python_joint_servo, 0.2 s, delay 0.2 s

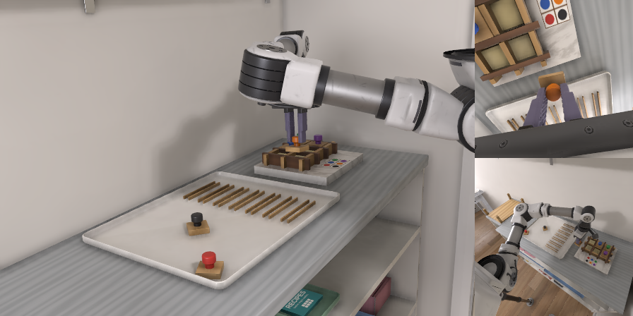R joints -26 103 85 103 74 98 22, 666 -201 118, -6 9 -99, -98 18 7, 22. Torso joints 608. Base. Camera 168 886 435, 50 -81 -29, -86 -51 -6
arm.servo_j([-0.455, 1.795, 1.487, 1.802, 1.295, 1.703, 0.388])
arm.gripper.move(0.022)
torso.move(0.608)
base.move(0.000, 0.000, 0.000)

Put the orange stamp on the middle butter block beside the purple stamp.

arm.servo_j([-0.172, 1.796, 1.553, 1.528, 1.288, 1.721, 0.316])
arm.gripper.move(0.014)
